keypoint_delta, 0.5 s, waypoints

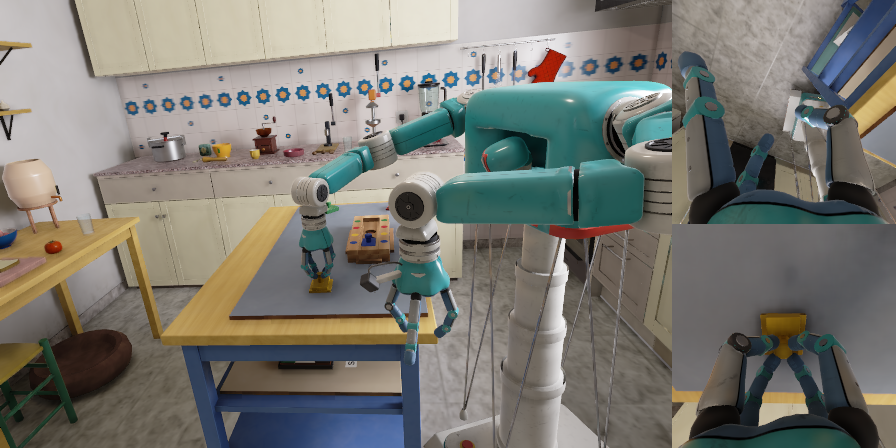R -82 465 947, 1 100 1, 65 0 -76, 17, tips 0 -16 122, 15 0 121, 0 14 121, -15 0 121. L 103 388 565, 0 100 0, -93 1 36, 38, tips 0 25 123, 92 0 112, 0 -26 123, -96 0 109. Base. Camera 518, -3 34 94, 100 9 0

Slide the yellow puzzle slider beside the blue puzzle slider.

R500484500511500487489500513t500512493i481500489m500483490r519500489 L500500500504500498496500502t500500500i504500496m500500500r500500500 B500500500
